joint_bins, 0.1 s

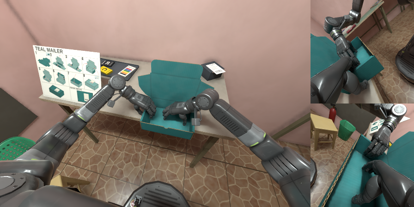R joints 55 22 -60 92 70 -68 -27, 455 13 817, 1 0 -100, 14 99 0, 88, tips 15 -5 124, 21 99 126, 4 99 125, -12 99 121, -28 99 105. L joints 39 37 -31 90 90 -85 -64, 448 166 826, -1 -16 -99, 6 99 -16, 29, tips 15 -30 123, 21 -74 125, 4 -74 125, -12 -76 122, -28 -72 109. Torso joints 269. Base. Head 14 46. Camera 98 21 1356, 63 17 -76, 24 -97 -1

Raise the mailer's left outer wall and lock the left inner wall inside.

128 128 128 128 128 128 128 194 128 128 128 128 128 128 128 128 128 128 128 128 128 128 128 128 128 129 126 130 127 125 26 128 127 128 128 129 128 128 130 128 128 128 128 128 129 128 128 128 128 128 128 128
